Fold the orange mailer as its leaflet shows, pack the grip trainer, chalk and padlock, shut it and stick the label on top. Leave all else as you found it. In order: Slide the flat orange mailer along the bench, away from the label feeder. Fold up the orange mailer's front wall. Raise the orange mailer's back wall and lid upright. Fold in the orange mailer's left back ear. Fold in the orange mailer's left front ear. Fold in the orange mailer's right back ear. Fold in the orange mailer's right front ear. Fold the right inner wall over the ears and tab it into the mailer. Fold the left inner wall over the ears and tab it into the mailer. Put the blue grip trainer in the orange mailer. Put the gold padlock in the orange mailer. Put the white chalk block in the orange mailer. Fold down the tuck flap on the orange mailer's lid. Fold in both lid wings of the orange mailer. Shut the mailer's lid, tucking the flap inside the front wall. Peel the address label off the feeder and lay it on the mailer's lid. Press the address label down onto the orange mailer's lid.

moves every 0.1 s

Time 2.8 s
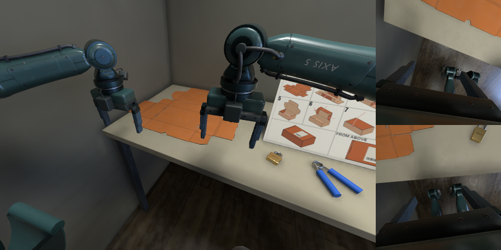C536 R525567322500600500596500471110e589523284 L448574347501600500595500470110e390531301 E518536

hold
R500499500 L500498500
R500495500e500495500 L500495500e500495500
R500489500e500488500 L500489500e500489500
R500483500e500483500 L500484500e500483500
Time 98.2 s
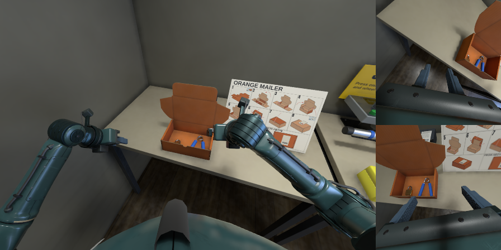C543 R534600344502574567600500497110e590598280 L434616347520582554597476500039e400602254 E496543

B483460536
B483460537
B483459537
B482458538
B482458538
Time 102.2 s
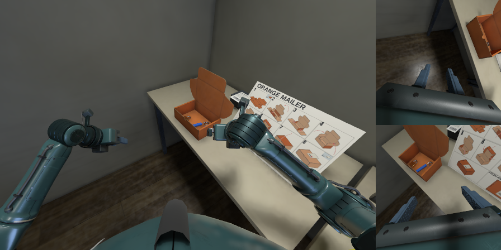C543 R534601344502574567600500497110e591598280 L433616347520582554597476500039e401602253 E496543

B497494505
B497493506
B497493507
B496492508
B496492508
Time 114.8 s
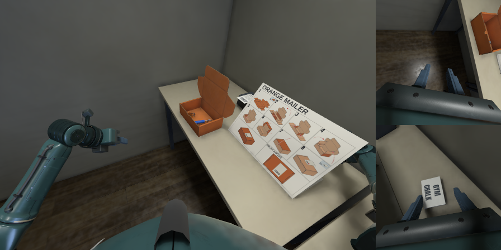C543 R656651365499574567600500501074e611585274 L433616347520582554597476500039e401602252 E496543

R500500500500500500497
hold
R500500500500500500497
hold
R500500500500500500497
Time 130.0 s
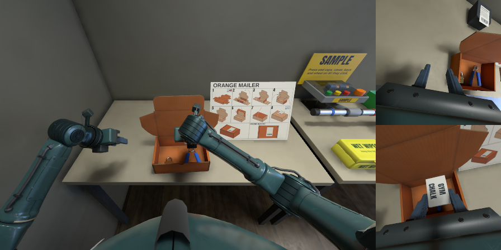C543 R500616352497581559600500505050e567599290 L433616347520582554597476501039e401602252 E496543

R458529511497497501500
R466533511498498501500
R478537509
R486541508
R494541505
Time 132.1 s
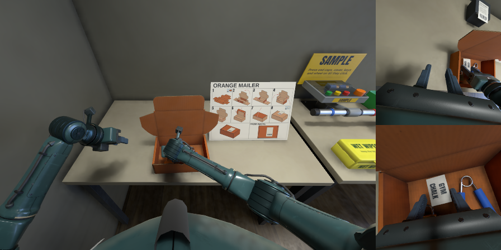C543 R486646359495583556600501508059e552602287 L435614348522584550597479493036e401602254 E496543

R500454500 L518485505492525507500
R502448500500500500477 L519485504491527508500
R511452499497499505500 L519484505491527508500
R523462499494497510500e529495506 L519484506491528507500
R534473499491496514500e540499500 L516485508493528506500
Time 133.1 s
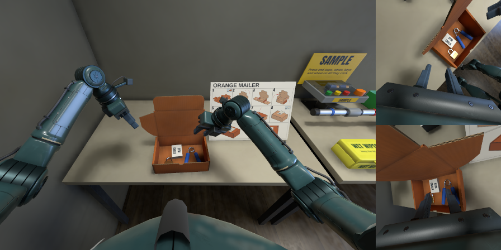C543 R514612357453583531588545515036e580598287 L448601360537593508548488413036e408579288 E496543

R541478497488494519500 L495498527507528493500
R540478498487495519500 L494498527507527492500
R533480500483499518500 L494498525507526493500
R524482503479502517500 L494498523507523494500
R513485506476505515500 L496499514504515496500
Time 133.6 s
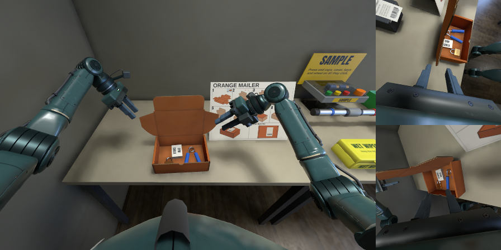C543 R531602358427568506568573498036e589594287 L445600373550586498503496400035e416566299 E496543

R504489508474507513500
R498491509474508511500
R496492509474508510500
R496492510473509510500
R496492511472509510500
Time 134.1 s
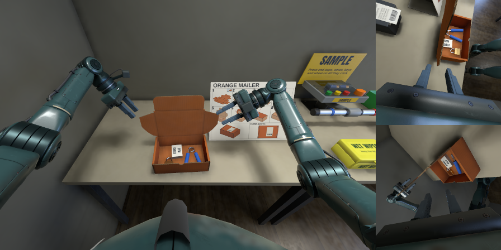C543 R531597363415551489550573453036e583588296 L445600373550586498501497400035e418563300 E496543

R496492511473509510500
R497491511473509510500
R497491511474509510500
R496490512473509510500
R496491513473509510500
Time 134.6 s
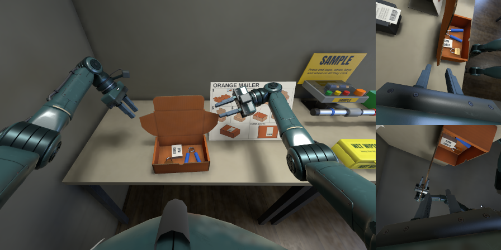C543 R529592369405527484528546416036e576582303 L445600373550586498501497400035e418564300 E496543

R497491513473509510500
R497491513474509510500
R497491513474509509500
R497492513475508509500
R498493512479507508500
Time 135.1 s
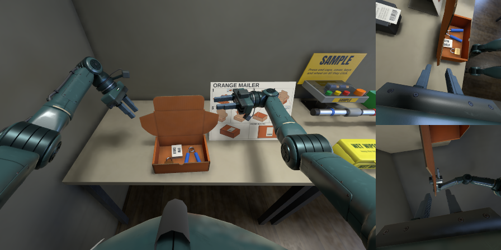C543 R527588376400504491509505400036e572577307 L445600373550586498501497400035e418564300 E496543

R499496507487504505500
R500498503
hold
R500500500
hold
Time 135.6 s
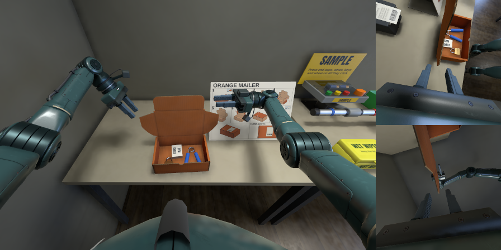C543 R527587377400500493507497400036e572575307 L445600373550586498501497400035e418563300 E496543

R500501500500501500500
hold
hold
R491499500 L505509500500498500500
R482499501499500500493 L509517500500496500492
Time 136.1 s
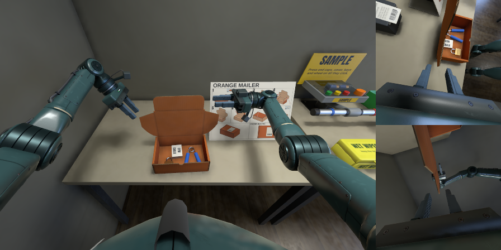C543 R525587377400500494506497400035e571577306 L446602373550586498503497400035e418564300 E496543

R476500500498501500500 L512522499499496500500
R476500500 L512520499499496500500
R478500500 L511519500
R482500500 L509516500
R490501500 L505510500
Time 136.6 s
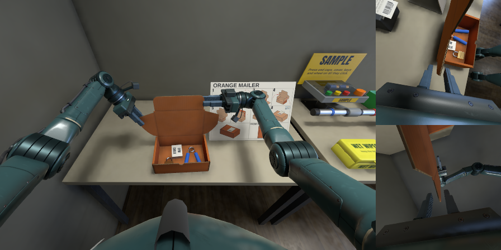C543 R514587377400500495505496400029e566581305 L452612373550586500507495400027e420570298 E496543

R497500500 L502503500
hold
R500500500500500500471 L500499500500500500472
hold
hold
hold
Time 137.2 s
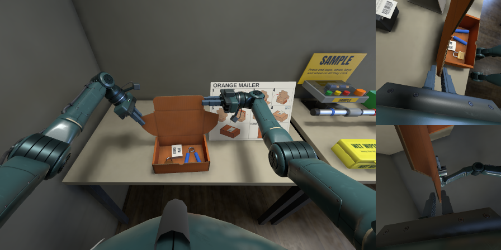C543 R514587377400500495505496400010e566581305 L452612373550586500507495400010e420571298 E496543

hold
hold
hold
hold
R500500500500500500505 L500503500500500500505
R500500499501500500500 L500505500
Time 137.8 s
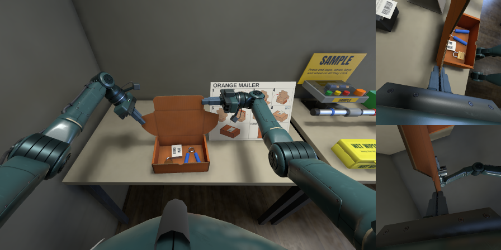C543 R514587377400500496504496400002e566582305 L452612373550586500507496400002e420571298 E496543

R500500496510500501500
R501501493520500501500
R501502492526499501500
R500503491528499501500
R500504491529500501500
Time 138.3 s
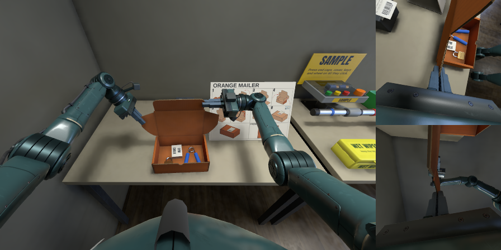C543 R514588373400500495504534406002e566587302 L452612373550586500506496400002e420571299 E496543

R500505491530500501500
R500506492530500501500
R500507493530500501500
R500507494530499501500
R500508495530499501500
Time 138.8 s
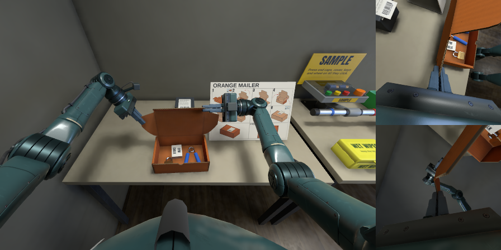C543 R514591369400500495503577436002e566592297 L452612373550586500507496400002e420571299 E496543

R500509495530500501500
R500509495530500501500
R500509497530500501500
R500510498530500501500
R500510499530500501500
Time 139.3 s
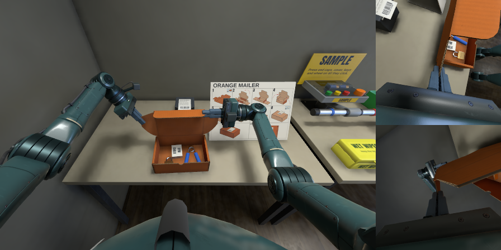C543 R514595367400500495500599484002e566595295 L452612373550586500507496400002e420571298 E496543

R500510500531500501500 L500505500
R500510501531500501500
R500509503530500501500
R500509504530500501500
R500509504531501501500
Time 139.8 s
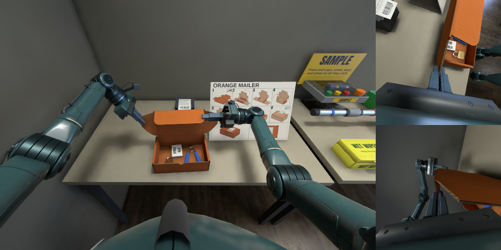C543 R514601368400500495498593537002e565594296 L452612373551586500507496400002e420571298 E496543

R500508505531501501500
R500508506530501501500
R500507507531500501500
R500507508530500502500
R500506508529500502500
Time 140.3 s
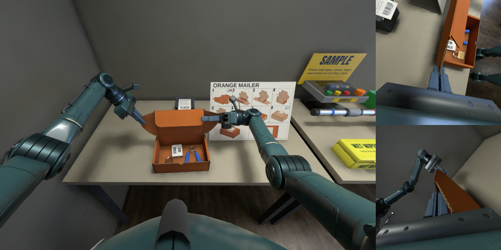C543 R514605371400500494496561579002e564589300 L452612373551586500507496400002e420571298 E496543

R500504507524501501500
R500500501505501500500
R500496496485501500500
R501493493473500500500
R501492493469500500500e505513489
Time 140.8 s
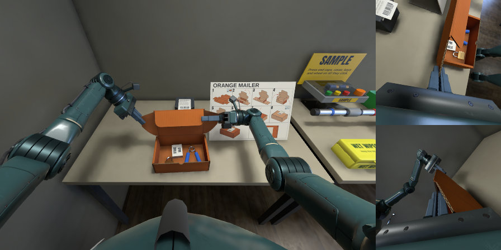C543 R514604370400501495497572570002e564590299 L452612374551586500507496400002e420571298 E496543

R500491494469500499500
R501491494469501499500
R500490495470500499500
R500492496473500500500
R500495498484500500500
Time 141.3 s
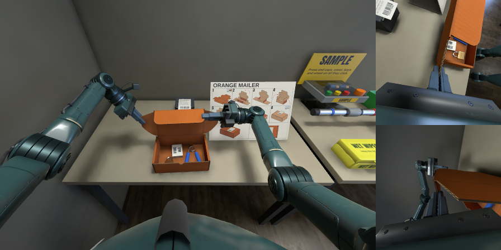C543 R514599367400500495499597525002e566595295 L452612374551586500507496400002e420571298 E496543

R500499499494500500500
R500500500
hold
R500501500501500500524
hold
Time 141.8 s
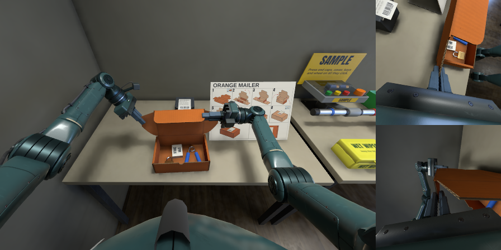C543 R514599367400500496499597523011e566595295 L452612374551586500507496400002e420571298 E496543

hold
hold
hold
hold
R502500501499500500500
R512499501494500500500
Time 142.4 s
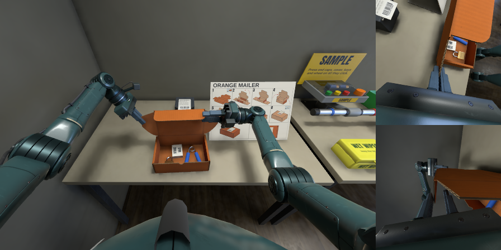C543 R515599367400500495499598522026e566595295 L452612374551586500507496400002e420571299 E496543

R525497501491500499510
R534495502495498495500
R534495503503496491500
R526495504512494487500
R518497504520493484500
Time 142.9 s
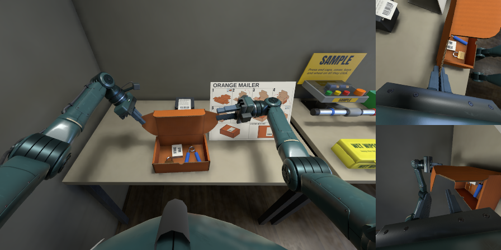C543 R530596368402515490512596527036e574589298 L452612374551586500507496400002e420571298 E496543

R514497504524493483500
R514498504524493484500
R514498505524492484500
R513498506524492484500
R511499507524490484500
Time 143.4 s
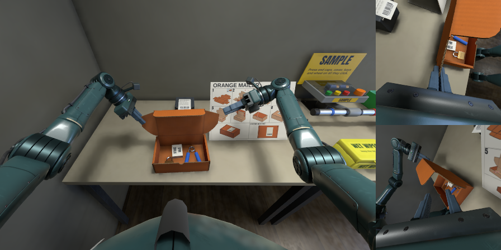C543 R537595370412547491530568567036e580582301 L452612374551586500507496400002e420571298 E496543

R509501507523488485500
R505503508521485486500
R501505508519483487500
R498506509518480487500
R496508510517479487500
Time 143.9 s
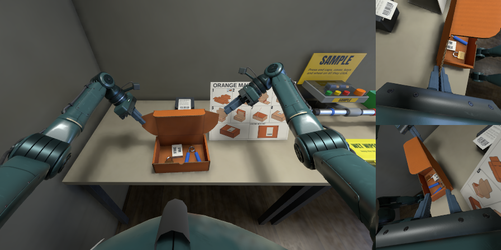C543 R538597375430570489516531594036e579573306 L452612374551586500507496400002e420571298 E496543

R495508510517478487500
R496509510516479488500
R496508510515480489500
R497507509514482490500
R498504506509489493500
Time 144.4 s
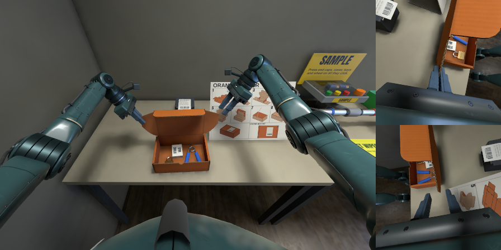C543 R536601379450586489485504599036e572565312 L452612374551586500507496400002e420571298 E496543

hold
hold
R499500500500500500500
hold
hold
R500501501
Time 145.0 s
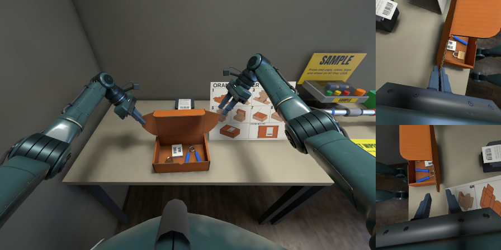C543 R536601380451587489484503599036e572564312 L452612374551586500507496400002e420571298 E496543

hold
R497507501499500500492
R491518502498499500500
R487525501
R486525500499500500500
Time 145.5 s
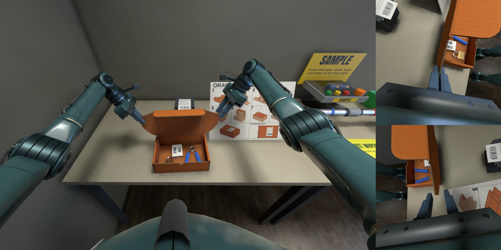C543 R533607380451586487483505598028e568564313 L452612374551586500507496400002e420571298 E496543

R490519499
hold
R499502500
hold
R500500500500500500472
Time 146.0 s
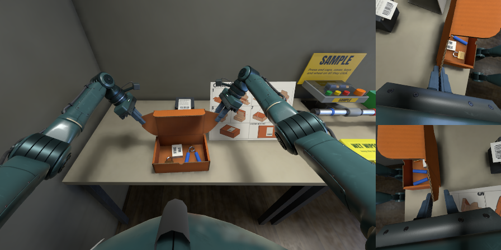C543 R531612380451586487483505598028e566566312 L452612374551586500507496400002e420571298 E496543

hold
hold
hold
hold
R500501500
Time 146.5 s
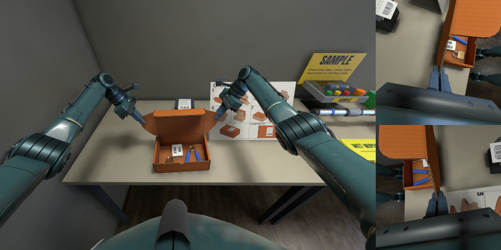C543 R531612380451586488483505598002e567566312 L452612374551586500507496400002e420571298 E496543

hold
L499505499500500501500
hold
hold
R499501496499508499506 L501504496500492501506
R498501492500516499500 L503504493500483502500
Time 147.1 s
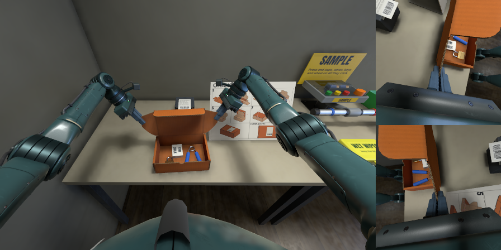C543 R531612379451586490487505599002e569569311 L452612373550586502511496401002e419573297 E496543

R498501488500521499500 L505503489500477502500
R496501486500525499500e526534474 L507502488500473501500
R495501485500528499500 L509501488500470501500
R494501485500529499500 L511501488500469501500
R493500487500529499500 L512501490501470500500
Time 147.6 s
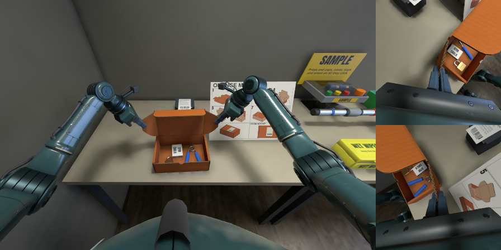C543 R530612372453587514533503594003e582586298 L454611367540588525557497418002e411586285 E496543

R491500488500529499500 L512501491501470500500
R490500489500529499500 L513501492501470500500
R490500490500528499500 L513501493500469500500
R489500491499528499500 L514501494501470500500
R488499492499529500500 L514501494501470500500
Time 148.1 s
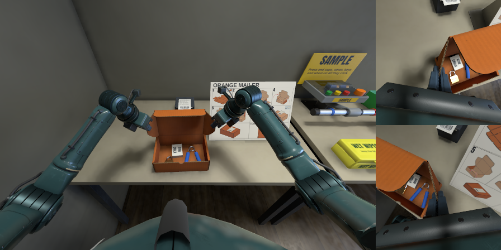C543 R526612367468588536576502565003e581595290 L460612363520588543591499460002e415594280 E496543

R487500493500529500500 L514502495502470500500
R487500494501529500500 L514503495504470500500
R487500494502529500500 L513506492508473500500
R488501494503529501500 L511510488515477499500
R489503491507526502500 L507515484521485500500
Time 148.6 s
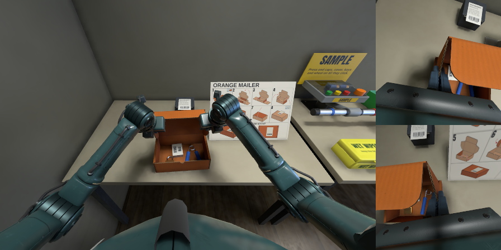C543 R520612363491586551598500517003e571600287 L466613360495582557600500509003e425601276 E496543

R492506488514521503506 L503520482526494501500
R496510485521513503500 L500523482527501502500
R500514483525505503500 L499525483525503503500
R503516484526500502500 L500521487517502502500
R503516485525498501500 L500513493507500501500
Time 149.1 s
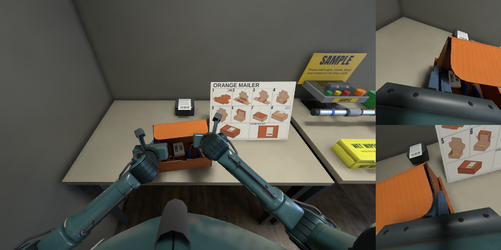C543 R519619356499561579600504499003e575610270 L467621352493548588600497510003e417610253 E496543

R501512489519498500500
R499506494510498500500 L498503500499499500500
L499503500
Le498498503
hold
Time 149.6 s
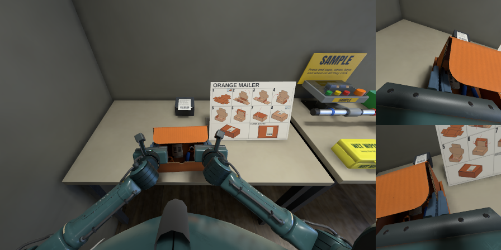C543 R519622353497547588600504502003e580612261 L466622351492546589600498510002e416611252 E496543

hold
hold
R500501500500500500519
hold
hold
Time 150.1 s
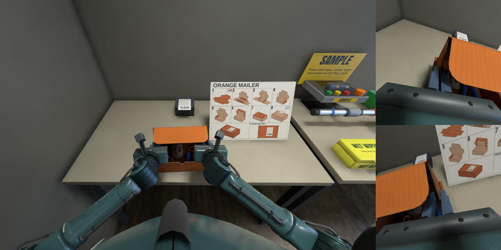C543 R519622353497547588600504501019e580612261 L467622351492546589600498510002e416610253 E496543

hold
hold
hold
R501496494500499499500
R503489483500497498500
R508484476498492496540
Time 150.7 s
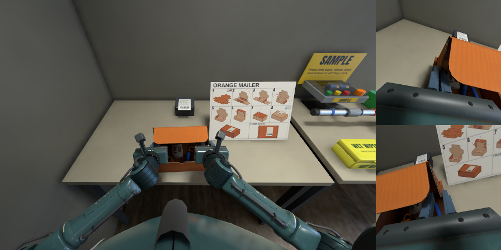C543 R519620350496547588600503503022e582612260 L467622351492546588600498510002e416610253 E496543

R514481478495485495540
R520481485490479494540
R523483494487475494539
R524485500485474493500
R524486502485474493500
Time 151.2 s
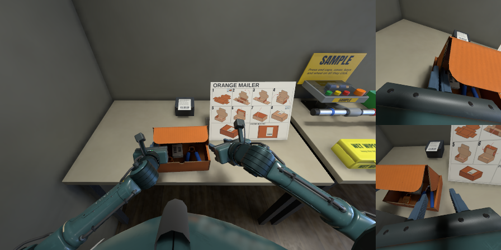C543 R529611343471563572592496540058e606596264 L467622351492546588600498510002e416610253 E496543

R520485503485474493500
R513483504485474492500
R502482505486474490500
R491482506487474488500
R482482508488475486500
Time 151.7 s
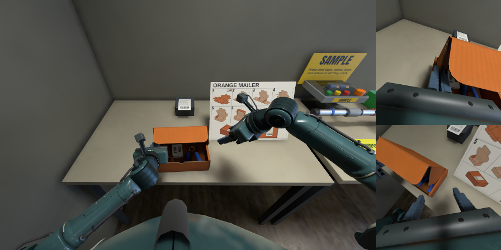C543 R534603345459583537563497578070e612579280 L466622351492546588600498510002e416610253 E496543

R476481510489475485500
R473481510490475484500
R472480511491475484500
R468483510490476484500
R462489509489477484500e444460540
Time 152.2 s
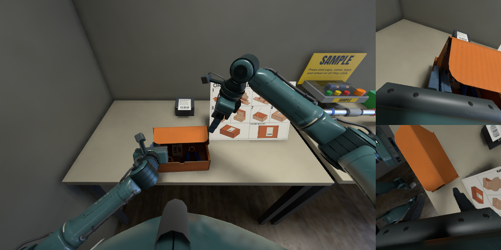C543 R520593350475597505522501598070e588568305 L467622351492546588600498510002e416610253 E496543

R457497508490480485500e444457532
R455504507491485488500e440468522
R457508504492489491500
R462509503493491492500
R474506502496494494500
